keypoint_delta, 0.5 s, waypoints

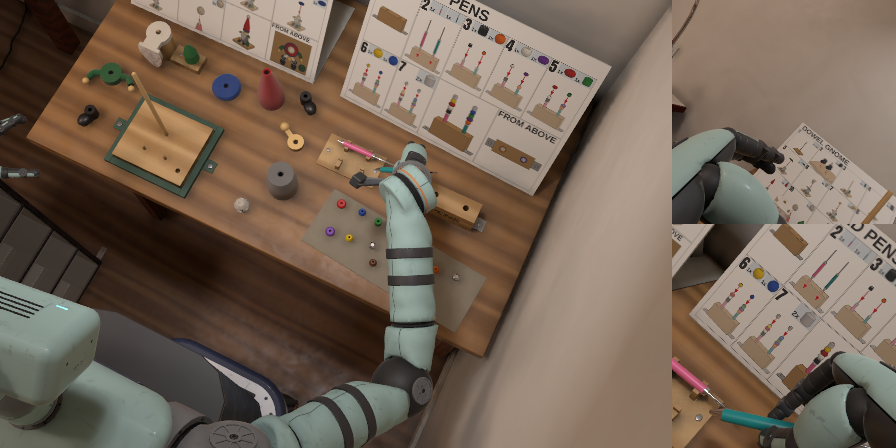R 108 1261 485, -15 99 7, 45 0 89, 0, tips 13 30 105, 14 48 106, 6 37 54. L -519 1158 489, 94 1 34, 34 9 -94, 81, tips 13 10 103, 18 -89 104, 3 -89 105. Base. Camera 1368, -1 96 29, 100 1 0

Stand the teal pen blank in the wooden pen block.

R510488500625481438625481438t503509498i501491497m500501499 L500500500 B500500500
